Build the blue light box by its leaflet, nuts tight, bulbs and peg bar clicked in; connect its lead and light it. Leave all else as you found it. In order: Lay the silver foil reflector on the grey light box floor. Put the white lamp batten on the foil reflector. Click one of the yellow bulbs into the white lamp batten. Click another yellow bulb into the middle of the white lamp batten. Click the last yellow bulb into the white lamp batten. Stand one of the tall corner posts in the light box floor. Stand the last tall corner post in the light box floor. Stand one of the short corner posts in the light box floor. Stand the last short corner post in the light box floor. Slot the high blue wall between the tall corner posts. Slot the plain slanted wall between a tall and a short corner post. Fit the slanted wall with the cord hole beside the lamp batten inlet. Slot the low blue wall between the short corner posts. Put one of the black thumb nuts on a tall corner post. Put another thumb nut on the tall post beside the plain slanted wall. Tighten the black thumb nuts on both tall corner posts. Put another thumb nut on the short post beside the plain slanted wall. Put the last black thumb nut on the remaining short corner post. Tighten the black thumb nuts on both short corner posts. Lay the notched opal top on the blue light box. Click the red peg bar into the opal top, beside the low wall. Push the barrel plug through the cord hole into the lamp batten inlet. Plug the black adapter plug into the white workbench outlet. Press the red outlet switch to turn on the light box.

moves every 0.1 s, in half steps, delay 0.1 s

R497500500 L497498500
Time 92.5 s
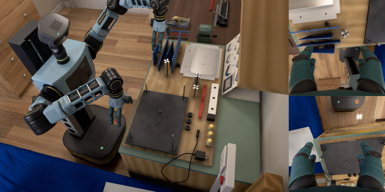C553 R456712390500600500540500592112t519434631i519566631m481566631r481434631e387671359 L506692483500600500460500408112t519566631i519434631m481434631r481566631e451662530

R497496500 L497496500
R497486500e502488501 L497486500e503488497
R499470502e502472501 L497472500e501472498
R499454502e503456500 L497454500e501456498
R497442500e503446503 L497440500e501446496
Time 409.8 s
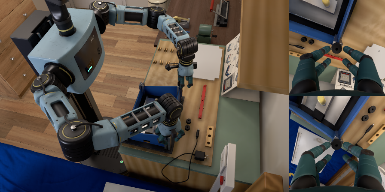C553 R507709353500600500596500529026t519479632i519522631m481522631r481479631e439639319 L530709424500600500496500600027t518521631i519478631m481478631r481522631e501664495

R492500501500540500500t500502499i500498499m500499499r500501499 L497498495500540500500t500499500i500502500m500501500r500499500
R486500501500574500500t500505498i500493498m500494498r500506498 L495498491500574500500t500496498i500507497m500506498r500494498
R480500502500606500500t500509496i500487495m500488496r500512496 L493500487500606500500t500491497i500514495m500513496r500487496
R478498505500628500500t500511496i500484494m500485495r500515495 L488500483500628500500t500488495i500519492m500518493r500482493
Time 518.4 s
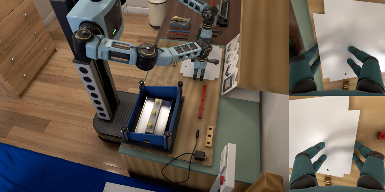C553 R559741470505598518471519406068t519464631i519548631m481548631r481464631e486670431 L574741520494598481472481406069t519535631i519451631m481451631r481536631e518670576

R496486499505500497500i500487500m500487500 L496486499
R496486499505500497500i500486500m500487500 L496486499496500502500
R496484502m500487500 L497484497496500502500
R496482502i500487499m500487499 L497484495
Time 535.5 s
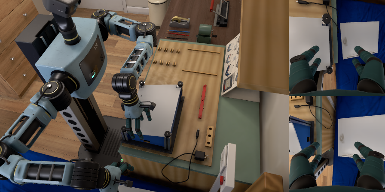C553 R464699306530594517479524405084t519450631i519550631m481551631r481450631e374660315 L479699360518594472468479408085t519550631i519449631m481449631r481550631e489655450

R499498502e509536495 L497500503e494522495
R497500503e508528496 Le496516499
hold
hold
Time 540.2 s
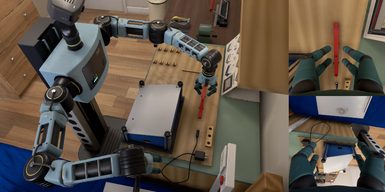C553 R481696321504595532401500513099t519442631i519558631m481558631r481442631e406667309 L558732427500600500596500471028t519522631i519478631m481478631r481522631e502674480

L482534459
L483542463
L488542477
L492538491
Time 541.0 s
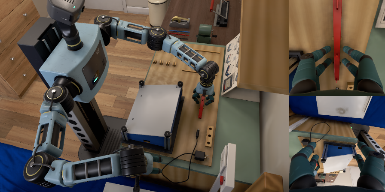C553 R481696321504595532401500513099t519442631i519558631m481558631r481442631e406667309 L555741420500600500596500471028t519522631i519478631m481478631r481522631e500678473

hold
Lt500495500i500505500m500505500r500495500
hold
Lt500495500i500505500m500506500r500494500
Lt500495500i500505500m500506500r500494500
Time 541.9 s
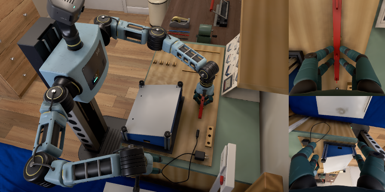C553 R481696321504595532401500513099t519442631i519558631m481558631r481442631e406667309 L555741420500600500596500471012t519514631i519485632m481486632r481514632e500679473

Lt500485493i500523489m500524488r500477488
Li500522489m500523488
Lt500494498i500513494m500514494r500486494
Lt500494498m500513494r500487494
Lt500493497i500513494m500514493r500486493
Lt500492496i500514493m500516492r500485492
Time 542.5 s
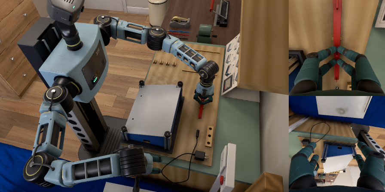C553 R481696321504595532401500513099t519442631i519558631m481558631r481442631e406667309 L555741420500600500596500471000t519508629i519492629m481492629r481508629e500678473

Lt500491496i500515492m500517491r500484491
Li500517491m500518490r500482490
L497498503t500490495i500518490m500519489r500481490
L497474503
L497440503t500488494i500520489m500521488r500479488
L497402503i500521488m500522487r500478487
L496376502500500500500t500487493i500522487m500523486r500477486
L494364501t500486492i500523486m500524485r500476485
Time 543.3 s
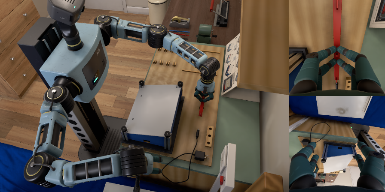C553 R481696321504595532401500513099t519442631i519558631m481558631r481442631e406667309 L556731420500600500596500471000t519508629i519492629m481492629r481508629e501673475

L489362501501500498500
L467368496500500497500
L442382492498500496500
L412412485498500493500
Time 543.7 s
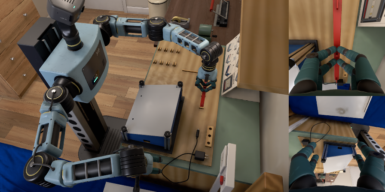C553 R481696321504595532401500513099t519442631i519558631m481558631r481442631e406667309 L553709419502600500596498471000t519508629i519492629m481492629r481508629e501663477

L387442480498500493500e506492549
Re502496501 L370470476498500493500
L362486473498500493500
L359496473498500493500
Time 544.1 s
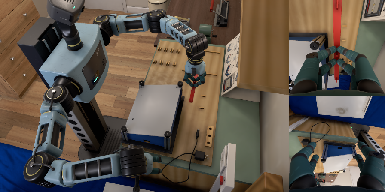C553 R481696321504595532401500513099t519442631i519558631m481558631r481442631e406667309 L538699416506600498596493471000t519508629i519492629m481492629r481508629e502661484

L359500473496500492500
L359500473496500492500e498486496
L361500472496500492500e496476486
L359502470496500492500
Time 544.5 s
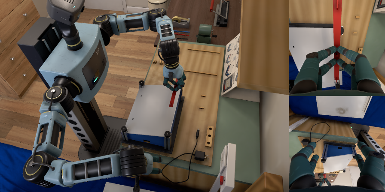C553 R481696321504595532401500513099t519442631i519558631m481558631r481442631e406667310 L515699411513599497595487472000t519508629i519492629m481492629r481508629e503661487

L358502472498500493500
L358502472498500493500
L362506473497500495500
L374526474497500495500
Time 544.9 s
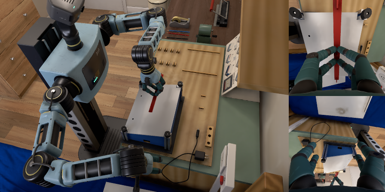C553 R481696321504595532401500513099t519442631i519558631m481558631r481442631e406667309 L493699405518598496594481472000t519508629i519492629m481492629r481508629e501657481

L393552480497502495500
L428574487497502495500
L460582496
L484572500
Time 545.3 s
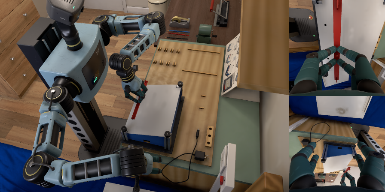C553 R481696321504595532401500513099t519442631i519558631m481558631r481442631e406667310 L474708401523597494593476472000t519508629i519492629m481492629r481508629e499659471

L495556503
L497534503
hold
L497506503498500499500
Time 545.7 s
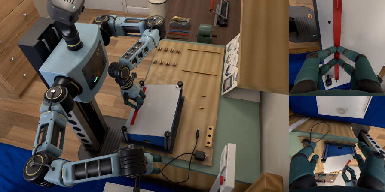C553 R481696321504595532401500513099t519442631i519558631m481558631r481442631e406667310 L473716401523597493593476472000t519508629i519492629m481492629r481508629e500662471

hold
L499500502
hold
hold
hold
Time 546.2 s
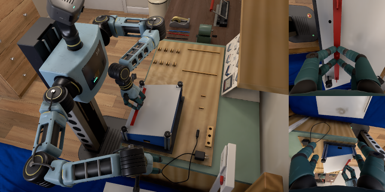C553 R481696321504595532401500513099t519442631i519558631m481558631r481442631e406667310 L473717401524597493593475472000t519508629i519492629m481492629r481508629e500663471

L490506512
L482512519
L481516520
L486518517500498500500
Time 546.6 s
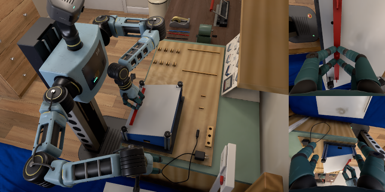C553 R481696321504595532401500513099t519442631i519558631m481558631r481442631e406667310 L471719403524597493593475472000t519508629i519492629m481492629r481508629e500663471

L491514511
hold
hold
hold
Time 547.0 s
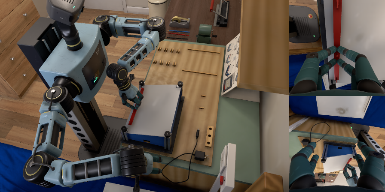C553 R481696321504595532401500513099t519442631i519558631m481558631r481442631e406667310 L470721404524597493593475473000t519508629i519492629m481492629r481508629e500664471

hold
L499500502
L500504503
L502508501
L502512501500502500500
L502510501
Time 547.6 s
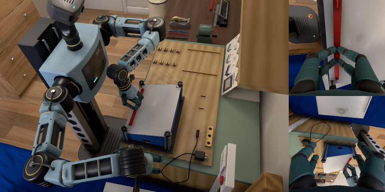C553 R481696321504595532401500513099t519442631i519558631m481558631r481442631e406667310 L470721404524597493593475473000t519508629i519492629m481492629r481508629e500664471

hold
L499500502
hold
hold
hold
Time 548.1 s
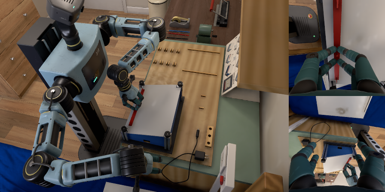C553 R481696321504595532401500513099t519442631i519558631m481558631r481442631e406667310 L471722404523597493593476472000t519508629i519492629m481492629r481508629e500665471

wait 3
L499502502
L500506503
L502510501
L502514501
L504518501
L504520501
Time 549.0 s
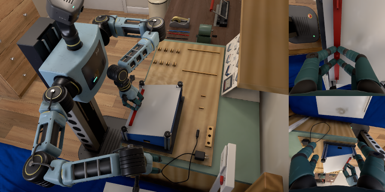C553 R481696321504595532401500513099t519442631i519558631m481558631r481442631e406667309 L470722404524597493593475472000t519508629i519492629m481492629r481508629e500665471

L506524499
L502500501500500500500
L502500501
hold
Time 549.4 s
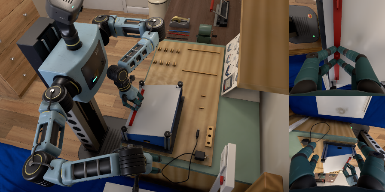C553 R481696321504595532401500513099t519442631i519558631m481558631r481442631e406667310 L470722404524597493593475472000t519508628i519492629m481492629r481508629e500665471

hold
hold
hold
Lt500486493
Lt500489494i500519489m500520488r500480488
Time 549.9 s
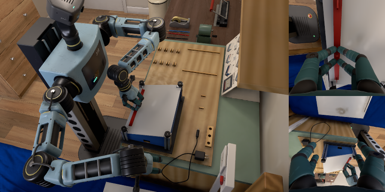C553 R481696321504595532401500513099t519442631i519558631m481558631r481442631e406667310 L471722404523597493593475472000t519508628i519492629m481492629r481508629e500665471

L499500502t500499499i500505496m500506496r500494496
Lt500510502i500490501m500491501r500509501
Lt500514503i500486502m500486502r500514502
Lt500516503i500485503m500484503r500516503
Lt500507501i500492502m500490502r500510502
Lm500496501r500503501
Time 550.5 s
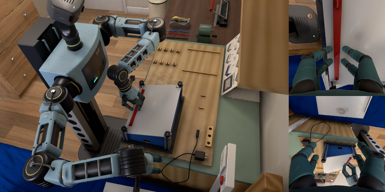C553 R481696321504595532401500513099t519442631i519558631m481558631r481442631e406667309 L471722404524597493593475472027t519523631i519480631m481480631r481521631e500665471

Lt500499500m500499500
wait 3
L499500504
hold
L501500506
hold
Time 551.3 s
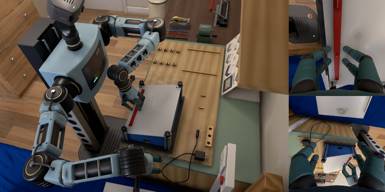C553 R481696321504595532401500513099t519442631i519558631m481558631r481442631e406667310 L471722404524597493593475472028t519522631i519478631m481478631r481522631e500665471

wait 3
Rt500499500i500502500m500502500r500499500
Rt500496500i500504500m500504500r500496500
Rt500494500i500506500m500506500r500494500
Rt500494500i500506500m500506500r500493500
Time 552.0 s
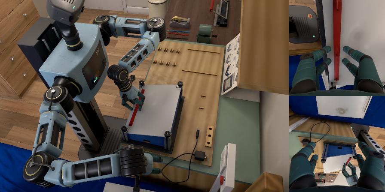C553 R481696321504595532401500513107t519438631i519562631m481562631r481438631e406667310 L471722404524597493593475472028t519522631i519478631m481478631r481522631e500665472

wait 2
Ri500501500m500501500
hold
R500494503t500506500i500494500m500494500r500506500 L499494502t500505500i500494500m500495500r500506500
R505472507t500512500i500488500m500488500r500512500 L502470507t500517500i500482500m500483500r500518500
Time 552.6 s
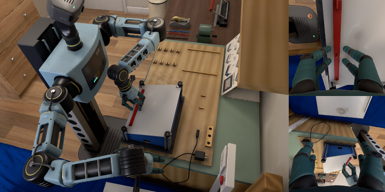C553 R481696321504595532401500513112t519435631i519566631m481566631r481434631e406667310 L471722404524597493593475472028t519522631i519478631m481477631r481522631e500665472

R516452515i500488500m500489500 L510444519499500502500t500528500i500471500m500472500r500529500
R544462538494502501500t500510499i500489499m500489499r500510499 L532438549496502505500t500529500i500470500m500470500r500530500
R574486561492504501500t500511500i500489500m500489500r500510500 L555448581494502508500r500521499
R597510577486506501500t500511495i500488495m500489497r500511498 L573460603492504509500i500489499
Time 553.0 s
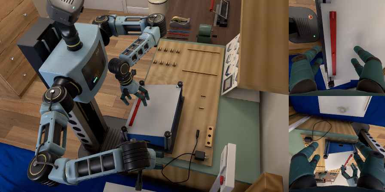C553 R485691324504595531401500513086t519449631i519552631m481552631r481447631e410666310 L474715408522597491593476472088t519553632i519449632m481449632r481551632e501662476

R608522583483508502500t500512488i500487489m500488490r500511492 L580466614491506511500
R609524584480508502500t500516482i500482482m500485484r500513486 L582468618490506512500
R608526583477510502500t500514485i500486485m500485484r500516483 L579468618490506515500
R607526584477510502500t500510489i500490488m500488487r500513486 L579470618490506515500
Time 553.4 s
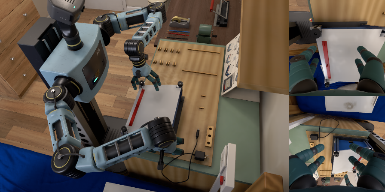C553 R506695338503598520402499518044t519470614i519531616m481533618r481465619e432665317 L488708428514598484594481470099t519558631i519442631m481442632r481558631e500664510

R608526586476510501500t500509495i500492493m500491491r500510490 L580470617490508515500
R608528586475510503500t500508498i500492496m500492495r500509494 L582470618489508517500
R608532583475510503500t500504499i500497498m500493498r500508497 L582470618489508517500
R602546578477510502500t500503500i500495500m500496500r500503499 L582470618489508517500
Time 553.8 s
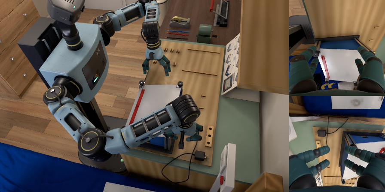C553 R521699350501600509403499523027t519479609i519523609m481523609r481476610e446663326 L500704445505597478593488467099t519558631i519442631m481442632r481558631e492666529

R592566570479510501500t500501499i500498499m500499499r500501499 L580468617490506515500
R571590555480508502500t500504498i500494497m500495497r500505497 L580468614490506515500
R551612539483508502500t500501500i500499500m500498500r500502500 L578468613491506514500
R528624520487506500500t500499501 L577470612491506514500
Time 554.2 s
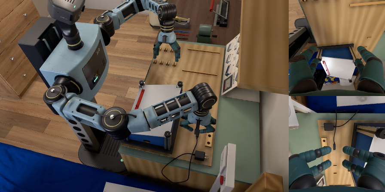C553 R537713362497600497404498528019t519482608i519518608m481518608r481481608e463665348 L515698466493595471593495463099t519558631i519442631m481442632r481558631e479668544

R512628507m500501501r500500501 L576470609493506512500e484490510
R502620501 L568474597495504509500e499492502
R498604499 L557480582498502506500e507494495
R497580497 L539500557e507500495
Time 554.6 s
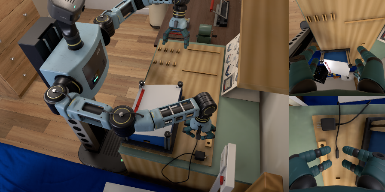C553 R539730363497600493405499530022t519481609i519519609m481519609r481481609e465672352 L526694482487593467592499461099t519558631i519442631m481442632r481558631e477667546

R497556497 L522516533502500501500
R497534497 L508520512
R496518499
L498504499
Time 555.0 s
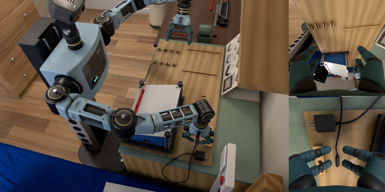C553 R539740363498600493405500530022t519481609i519519609m481519609r481481609e465677353 L530696488486593467592500460099t519558631i519442631m481442632r481558631e477667546

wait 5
L497498497
R494498495 L497496495
L495496493
hold
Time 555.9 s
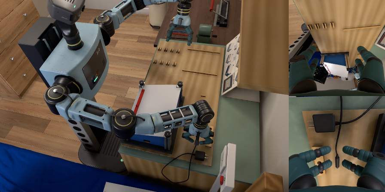C553 R539741363498600493405500530022t519481609i519519609m481519609r481481609e465678352 L530696487486593467592500461099t519558631i519442631m481442632r481558631e477667546

hold
hold
hold
R499518502
R497534503500498500500
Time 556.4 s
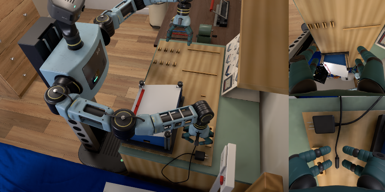C553 R539740362498600493405500530022t519481609i519519609m481519609r481481609e464678352 L530696487486593467592500461099t519558631i519442631m481442632r481558631e477667546

R497544503
R496538502
R497526500
hold
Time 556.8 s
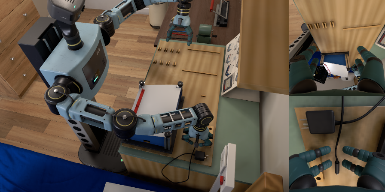C553 R539747363498600493404500529022t519481609i519519609m481519609r481481609e465681355 L530696487486593467592500461099t519558631i519442631m481442632r481558631e477667546

hold
hold
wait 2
R496502499
hold
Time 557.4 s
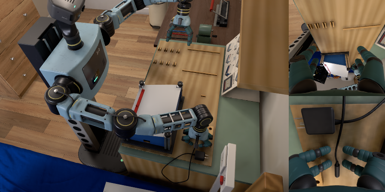C553 R539748363498600493404500529022t519481609i519519609m481519609r481481609e465681355 L530696487486593467592500461099t519558631i519442631m481442632r481558631e477667546

R496504499
R496506499
hold
R496498499r500500501
Rm500500501
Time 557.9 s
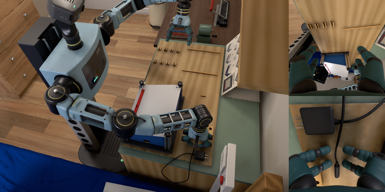C553 R539749363498600493404500529022t519481609i519519609m481519608r481481608e465681355 L530696487486593467592500461099t519558631i519442631m481442632r481558631e477667546

hold
hold
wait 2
R498502499t500505500i500495500m500495500r500505500
hold
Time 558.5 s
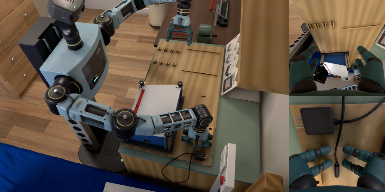C553 R539748363498600493404500529022t519481609i519519609m481519609r481481609e465681354 L530696487486593467592500461099t519558631i519442631m481442632r481558631e477667546

R497504500t500505500i500495500m500495500r500505500
Rt500505500i500495500m500495500r500505500
R496504499t500505500i500495500m500495500r500505500
Rt500505500i500495500m500496501r500504501
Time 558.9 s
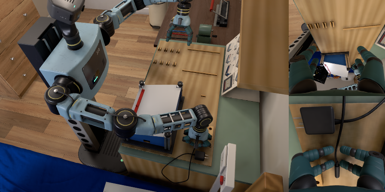C553 R539749363498600493404500529007t519489609i519512609m481511608r481488608e465681355 L530696487486593467592500461099t519558631i519442631m481442632r481558631e477667545

R497504497t500505500i500495500m500496501r500504501
Rt500505500i500495500m500501501r500499501
R497506497t500505500i500495500
Rt500506499i500494499
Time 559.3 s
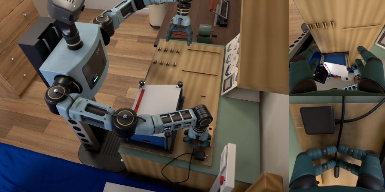C553 R539749363498600494404500529000t519493610i519508610m481510608r481490608e465681355 L530696487486593467592500461099t519558631i519442631m481442632r481558631e477667545

R496506499t500503497i500496497m500498499r500502499
Rt500506494i500491492m500492495r500508495
Rt500509491i500486487m500487491r500513491
Rt500510491i500485487m500487490r500513490
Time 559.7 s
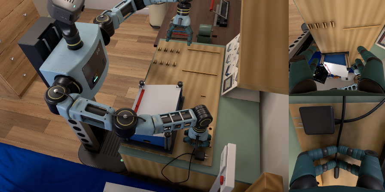C553 R539749363498600493404500529000t519494609i519507609m481509607r481491607e465681355 L530696487486593467592500461099t519558631i519442631m481442632r481558631e477667545

Rm500487491r500512491
Rt500509493i500486489
Rm500488492r500512492
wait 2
R496474499 L490488487t500489500i500512500m500511500r500488500
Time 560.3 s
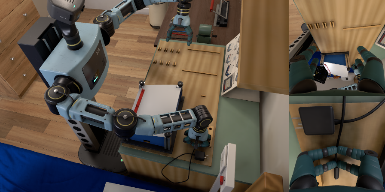C553 R539749363498600494404500529000t519495608i519506608m481508607r481492607e465681355 L530696487486593467592500461099t519558631i519442631m481442632r481558631e477667545

R494446495 L482482472
R483426473501500498500i500487489m500488491 L469500449501498498500t500490500i500511500m500510500r500489500
R468428448t500508494i500488491m500489492r500511492 L457530429504496498500t500490500i500511500m500510500r500489500
R454452421506500499500i500489492m500492494r500509494 L449552417504494498500t500489500i500511500m500510500r500489500
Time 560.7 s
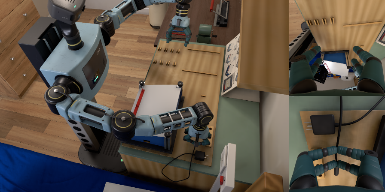C553 R538741361499600493404501529000t519495609i519506608m481507607r481493607e464679351 L527695482486594468592500461076t519546632i519454631m481453632r481546631e477667545

R445476403506500499500i500489491m500491493r500509493 L447562410507494498500t500489500i500511500m500510500r500489500
R441494392508500499500i500488490r500510492 L445564409505492497500t500496500i500504500m500509500r500496500
R438500390508500499500t500509493m500490492 L445566409505492497500t500496500i500505500m500504500r500495500
R435502393508500499500i500487489m500489491r500511491 L444566410504492498500t500499500i500501500m500501500r500499500
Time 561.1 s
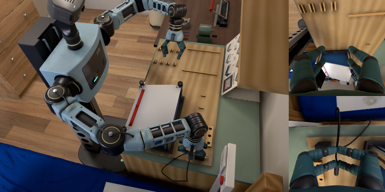C553 R530737345500600497404501529000t519495609i519506608m481507607r481493608e456676336 L519705467489595471594500465055t519535632i519464631m481464632r481536631e479669543

R428502398508500499500 L444566410506492499500t500493499i500510499m500508499r500490499
R416504413508500499500 L446566412506492499500t500499499i500501499m500501499r500499499
R402508433508500499500 L449566414504494498500m500501500r500499500e541520453
R390510467508500499500 L457566429503494497500t500502500i500498500r500502500e535518454
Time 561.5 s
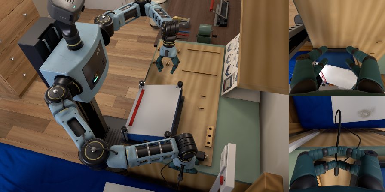C553 R518738329501600501404500529000t519495609i519506608m481507607r481493608e443677324 L511717453491596474595501469047t519531631i519469631m481468631r481531631e485672538

R383510498508500499500 L468566448503496497500
R380512521508500499500 L480560471
R381512535508500499500 L489548488
R382512540508500499500 L494532498
